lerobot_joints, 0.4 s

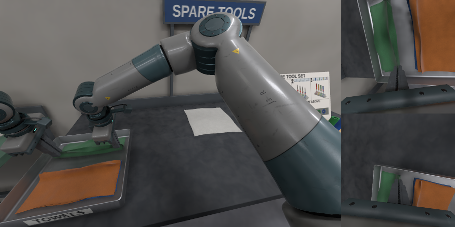R joints 122 -4 -113 95 -76 65 4, 568 132 55, 29 -1 -96, -96 2 -29, 3. L joints 126 62 -122 120 -89 72 145, 571 358 52, 29 -1 -96, -96 1 -29, 4. Torso joints 551. Base. Head -11 32. Camera 143 -15 449, 83 -17 -53, -20 -98 0
{"right_j1.pos": 121.9, "right_j2.pos": -4.1, "right_j3.pos": -113.3, "right_j4.pos": 95.4, "right_j5.pos": -75.8, "right_j6.pos": 65.3, "right_j7.pos": 4.2, "right_grip.pos": 2, "left_j1.pos": 126.3, "left_j2.pos": 61.9, "left_j3.pos": -121.9, "left_j4.pos": 119.9, "left_j5.pos": -89.3, "left_j6.pos": 72.5, "left_j7.pos": 144.8, "left_grip.pos": 3, "t1.pos": 550.9, "forward.pos": 0.0, "left.pos": 0.0, "turn_left.pos": 0.0, "pan.pos": -11.5, "tilt.pos": 31.5}

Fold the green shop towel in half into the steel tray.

{"right_j1.pos": 123.3, "right_j2.pos": -5.4, "right_j3.pos": -115.4, "right_j4.pos": 101.2, "right_j5.pos": -79.6, "right_j6.pos": 61.7, "right_j7.pos": 11.7, "right_grip.pos": 1, "left_j1.pos": 125.6, "left_j2.pos": 65.1, "left_j3.pos": -122.7, "left_j4.pos": 125.7, "left_j5.pos": -94.3, "left_j6.pos": 71.3, "left_j7.pos": 148.8, "left_grip.pos": 4, "t1.pos": 550.7, "forward.pos": -0.1, "left.pos": 0.0, "turn_left.pos": 0.0, "pan.pos": -11.5, "tilt.pos": 31.5}
